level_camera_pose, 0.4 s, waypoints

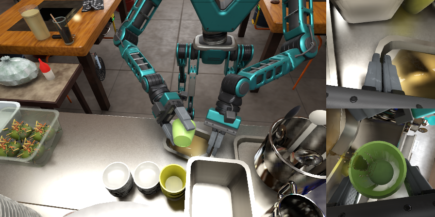R 29 487 314, 43 17 -89, 48 -87 7, 69. L 123 561 300, -30 77 -56, -89 -1 46, 6. Camera 591, -4 76 65, 100 5 0
R507622329543517411548413507069 L531640325470577444411499546006

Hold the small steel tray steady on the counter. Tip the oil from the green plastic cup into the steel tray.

R507621329542513410549414511066 L531640325470577443412500547004
